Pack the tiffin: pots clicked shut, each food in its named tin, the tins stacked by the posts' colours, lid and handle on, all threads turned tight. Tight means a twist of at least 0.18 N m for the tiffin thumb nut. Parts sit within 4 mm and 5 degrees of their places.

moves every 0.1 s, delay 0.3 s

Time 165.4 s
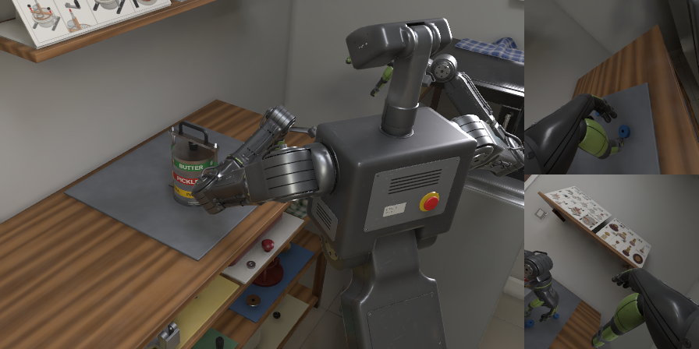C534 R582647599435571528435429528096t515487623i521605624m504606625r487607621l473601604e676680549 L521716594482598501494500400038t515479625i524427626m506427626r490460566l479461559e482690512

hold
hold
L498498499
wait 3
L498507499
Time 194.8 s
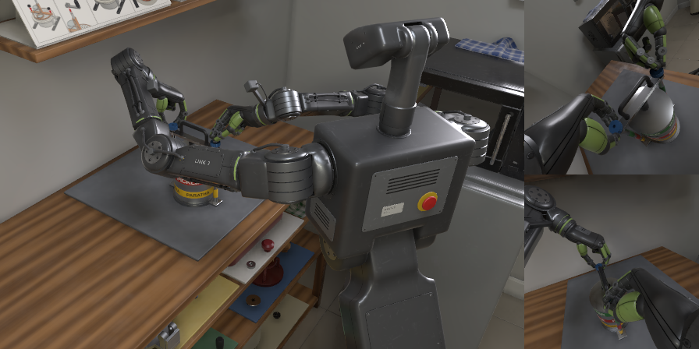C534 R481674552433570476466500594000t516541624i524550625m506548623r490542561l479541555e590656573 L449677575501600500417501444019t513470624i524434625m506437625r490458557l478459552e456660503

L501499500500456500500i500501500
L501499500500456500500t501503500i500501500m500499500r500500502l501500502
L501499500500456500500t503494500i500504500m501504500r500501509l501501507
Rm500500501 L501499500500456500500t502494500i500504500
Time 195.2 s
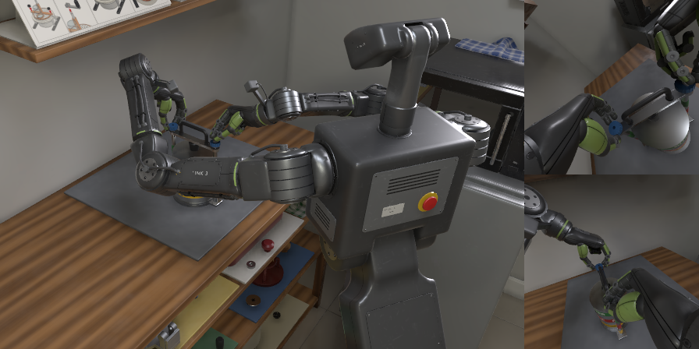C534 R481674552433570476466499594000t516541624i524550625m506549624r490542561l479541555e590656573 L449678575500600500459500409027t512473624i524430625m506432625r490459557l478460552e453668491

L501499500501464500500i500504500
L502499500501480500500t501500499i500504500m500504500
L502499500500501500500i500504500
L502500500499523500500t503491498i499502499m500502499
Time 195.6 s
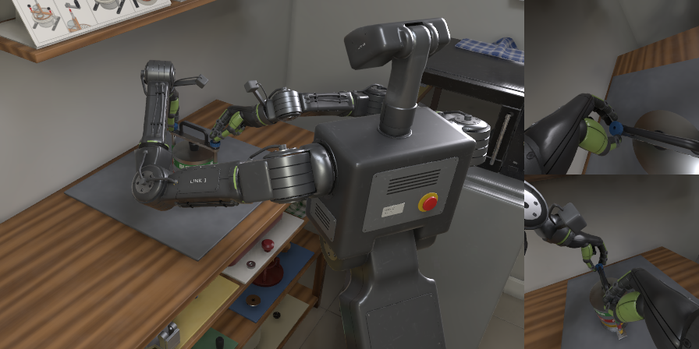C534 R481674552433570476466499594000t516541624i524550625m506549623r490542561l479541555e590656573 L449678575500600500522500403022t513472625i524434625m507435625r490460565l479461559e453671488

L502500500499538500500t503481496i499504499m499504498r500500497l500500497
L502499499500543499500t503475492i498508497m499507496
L502499500500544499500t502477493r500500497l501500497
Rm500500501 L502499501500544500500i499511497m500509497r500500497l501499498
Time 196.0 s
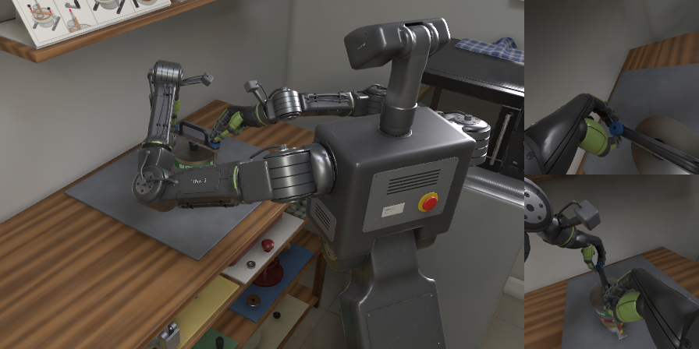C534 R481674552433570476466499594000t516541624i524550625m506548623r490542561l479541555e590656573 L449678575500600500510500401020t514471624i524436625m507438625r490460566l479461559e452670488

L502499501500544501500r500500497l501499498
L502499500500544501500t502479493r500500497l500500498
L502499499500537500500t501487496i499506498m500505498r500500499l500500499
L502499499500520500500t500498499i499501499m500501499r500500501l500500501
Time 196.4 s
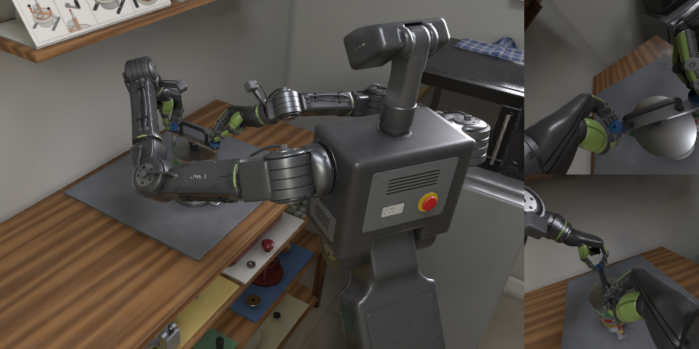C534 R481674552433570476466499594000t516541624i524550625m506548623r490542561l479541555e590656573 L449678575500600500441500420017t514469624i524435625m506438625r490460561l479460555e454664496

Lt500502500i499498500m500498500
Lt500503500i500496500m500496500
Lt501506500i500494500m500494500r500500502l500500501
Li500496500m500494500l500500502
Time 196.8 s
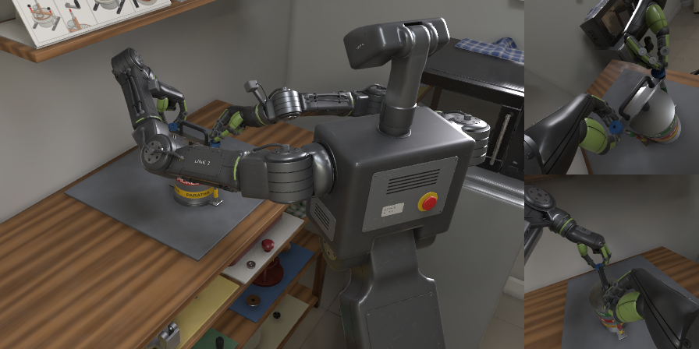C534 R481674552433570476466500594000t516541624i524550625m506548623r490542561l479541555e590656573 L449678575501600500417501444019t513471624i524435625m506437625r490460561l479460555e456659503

Li500499500m500496500r500500503
Lt501501500l500500502
L501499499500493500500r500500502
Rt500504499 L501499499500477500500r500500502
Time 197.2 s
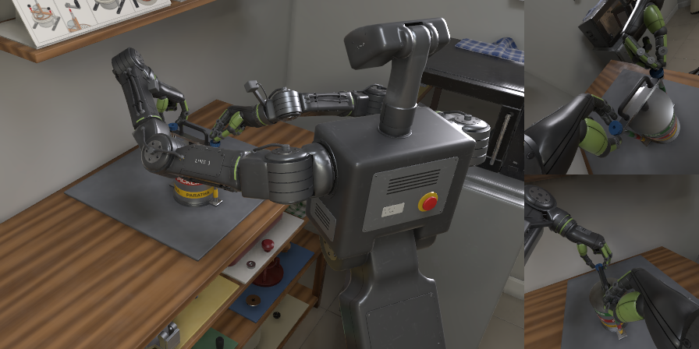C534 R481674552433570476466499594000t516541624i524550625m506548623r490542561l479541555e590656573 L449678575500600500417500444031t514476624i524430625m506431625r491460563l479460557e456659503

L501499499500463500500l500501501
L501498499500457500500
L502498499501456500500
L502498500501456500500l501500501
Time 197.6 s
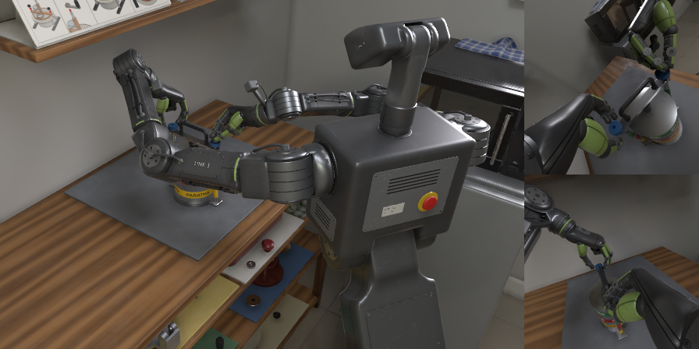C534 R481674552433570476466499594000t516541624i524550625m506548623r490542561l479541555e590656573 L449678575500600500432500427031t515477624i524430625m506430625r491460565l478460558e454664496

L502499500500457500500t500495500i500504500m500504500
L501499500500457499500
L501499500501463499500t500495500i500504500
L502499500500480500500t500496500i500504500m500504500
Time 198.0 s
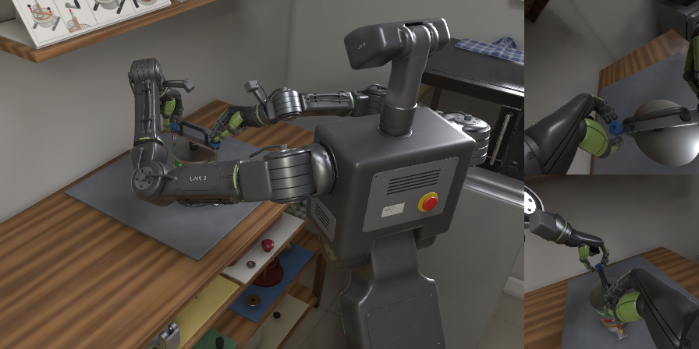C534 R481674552433570476466499594000t516541624i524550625m506549623r490542561l479541555e590656573 L449678575500600500499500400030t515476624i524431625m506431625r491460566l479461560e452669488

L502499500500501500500t501501500i500504500
L501499500500523500500m500504500
L501500500499537500500t502493499i499502500m500501500
L501499500499543500500t501485496i499505498m500503498r500500497l500500497
